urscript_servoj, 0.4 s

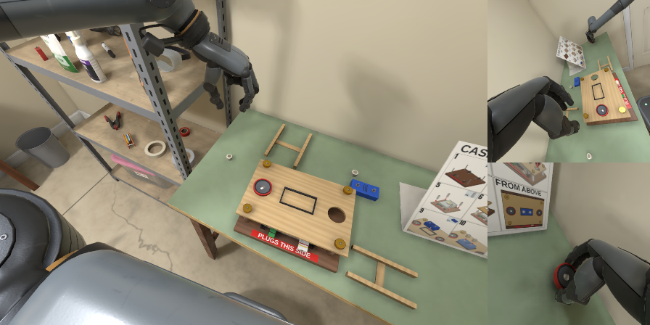R joints -19 52 11 80 24 -51 58, 357 -733 854, -1 0 -100, 44 -90 0, 55, tips 17 10 124, 27 81 125, 6 82 125, -13 40 66. L joints 86 98 -70 128 126 -56 -25, 469 178 1197, 0 0 -100, -34 94 0, 32, tips 17 -22 123, 26 -71 125, 6 -71 125, -13 -40 66. Torso joints 747. Base. Camera 120 25 1493, 57 20 -80, 34 -94 0
servoj([-0.3282, 0.9127, 0.1876, 1.3893, 0.4240, -0.8971, 1.0140]) # right
rq_move(108) # right
set_thumb([0.017, 0.010, 0.124]) # right
set_index([0.027, 0.081, 0.125]) # right
set_middle([0.006, 0.082, 0.125]) # right
set_ring([-0.013, 0.040, 0.066]) # right
servoj([1.4988, 1.7146, -1.2145, 2.2403, 2.1992, -0.9790, -0.4361]) # left
rq_move(169) # left
set_thumb([0.017, -0.022, 0.123]) # left
set_index([0.026, -0.071, 0.125]) # left
set_middle([0.006, -0.071, 0.125]) # left
set_ring([-0.013, -0.040, 0.066]) # left
set_torso([0.747])
set_base([0.000, 0.000, 0.0000])

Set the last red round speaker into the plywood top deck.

servoj([-0.3479, 0.9136, 0.1999, 1.4286, 0.4228, -0.9170, 1.0200]) # right
rq_move(155) # right
set_thumb([0.017, 0.023, 0.123]) # right
set_index([0.027, 0.076, 0.125]) # right
set_middle([0.006, 0.075, 0.123]) # right
set_ring([-0.013, 0.040, 0.064]) # right
servoj([1.4985, 1.7159, -1.2144, 2.2407, 2.2000, -0.9788, -0.4372]) # left
set_middle([0.006, -0.071, 0.124]) # left
set_base([0.000, 0.000, 0.0003])
